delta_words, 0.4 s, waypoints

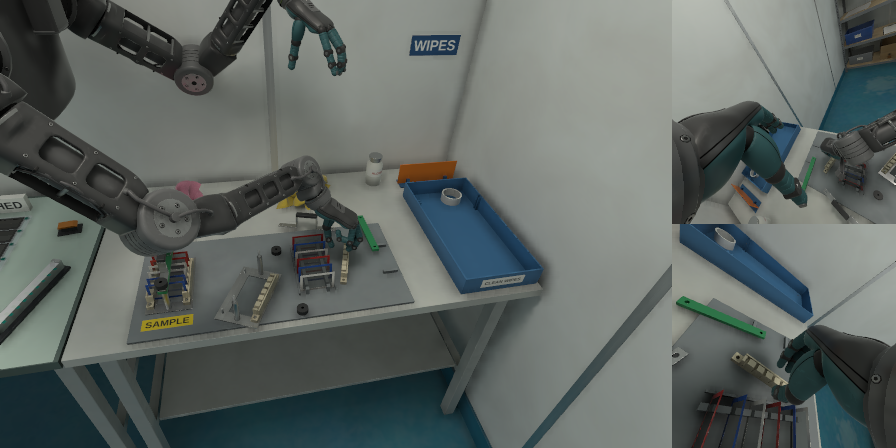R 45 686 761, -1 99 -11, 100 1 -8, 29, tips 15 25 124, 24 68 125, 6 69 125, -10 40 66. L -36 296 917, 4 99 -14, -87 10 49, 96, tips 15 12 123, 21 -106 124, 4 -106 125, -13 -107 122. Base. Camera 1568, 3 63 77, 100 -5 0

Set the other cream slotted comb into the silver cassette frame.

R right 17 down 21 away 15 tipnear 3 ccw 1t500500500i500500500m500500500r500500499 L down 1 tipaway 0 B500500500
